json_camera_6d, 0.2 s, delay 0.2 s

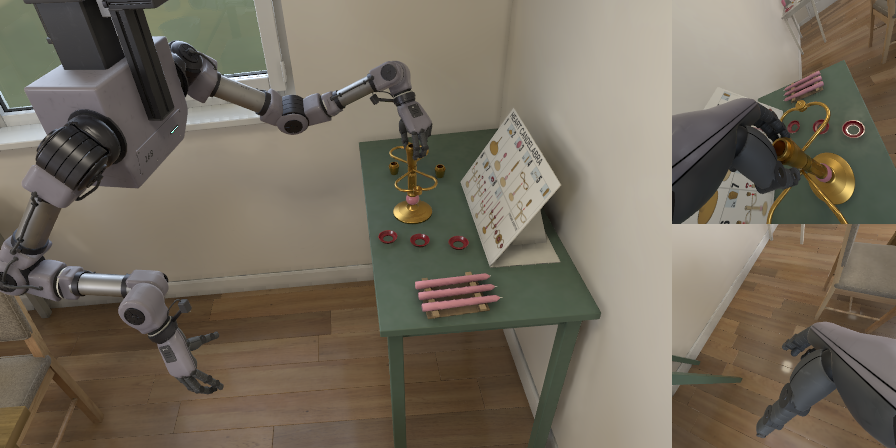R -280 317 1200, 55 27 79, 10 92 -38, 96, tips 15 -12 123, 26 105 124, 5 106 125, -16 106 122, -40 102 103. L 224 -217 1530, 9 77 63, -44 -54 72, 43, tips 15 -18 124, 23 -76 125, 5 -76 125, -12 -41 60, -28 -39 54. Base. Camera 1033, -10 -78 -62
{"right": {"position": [-0.280, 0.317, 1.200], "rotation": [0.828, -0.294, -0.478, 0.104, 0.917, -0.384], "gripper": 0.096, "thumb": [0.015, -0.012, 0.123], "index": [0.026, 0.105, 0.124], "middle": [0.005, 0.106, 0.125], "ring": [-0.016, 0.106, 0.122], "little": [-0.040, 0.102, 0.103]}, "left": {"position": [0.224, -0.217, 1.530], "rotation": [-0.891, 0.349, -0.291, -0.444, -0.536, 0.718], "gripper": 0.043, "thumb": [0.015, -0.018, 0.124], "index": [0.023, -0.076, 0.125], "middle": [0.005, -0.076, 0.125], "ring": [-0.012, -0.041, 0.060], "little": [-0.028, -0.039, 0.054]}, "base": [0.000, 0.000, 0.000]}

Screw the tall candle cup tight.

{"right": {"position": [-0.280, 0.317, 1.200], "rotation": [0.827, -0.295, -0.478, 0.104, 0.917, -0.385], "gripper": 0.096, "thumb": [0.015, -0.012, 0.123], "index": [0.026, 0.105, 0.124], "middle": [0.005, 0.106, 0.125], "ring": [-0.016, 0.106, 0.122], "little": [-0.040, 0.102, 0.103]}, "left": {"position": [0.224, -0.216, 1.529], "rotation": [-0.318, 0.617, -0.720, -0.943, -0.127, 0.308], "gripper": 0.042, "thumb": [0.015, -0.018, 0.124], "index": [0.023, -0.076, 0.125], "middle": [0.005, -0.075, 0.125], "ring": [-0.011, -0.040, 0.066], "little": [-0.027, -0.038, 0.059]}, "base": [0.000, 0.000, 0.000]}
